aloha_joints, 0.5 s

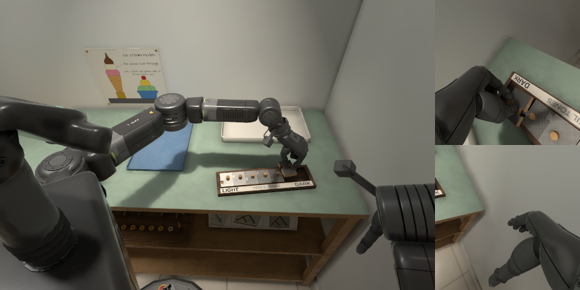R joints 92 48 -58 103 -116 95 -134, 544 -234 236, 0 0 -100, 100 0 0, 96, tips 15 -12 123, 21 106 124, 4 106 125, -13 107 122, -28 104 102. L joints 93 24 -87 63 94 -55 -17, 653 82 78, 2 5 -100, -61 79 3, 1, tips 16 -34 125, 16 -57 127, 7 -44 65, -10 -42 59, -22 -41 54. Torso joints 233. Base. Camera 165 -251 693, 37 63 -69, 85 -53 -3
[1.626, 0.419, -1.527, 1.094, 1.646, -0.966, -0.296, 0.01, 0.016, -0.034, 0.125, 0.016, -0.057, 0.127, 0.007, -0.044, 0.065, -0.010, -0.042, 0.059, -0.022, -0.041, 0.054, 1.604, 0.833, -1.016, 1.794, -2.017, 1.660, -2.333, 1.00, 0.015, -0.012, 0.123, 0.021, 0.106, 0.124, 0.004, 0.106, 0.125, -0.013, 0.107, 0.122, -0.028, 0.104, 0.102, 0.233, 0.000, 0.000, 0.000]

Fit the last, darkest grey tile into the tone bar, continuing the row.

[1.587, 0.368, -1.512, 1.012, 1.654, -0.951, -0.377, 0.01, 0.016, -0.041, 0.123, 0.017, -0.049, 0.124, 0.007, -0.044, 0.067, -0.010, -0.042, 0.059, -0.022, -0.040, 0.054, 1.604, 0.833, -1.015, 1.794, -2.017, 1.659, -2.333, 1.00, 0.015, -0.012, 0.123, 0.021, 0.106, 0.124, 0.004, 0.106, 0.125, -0.013, 0.107, 0.122, -0.028, 0.104, 0.102, 0.233, 0.000, 0.000, 0.000]
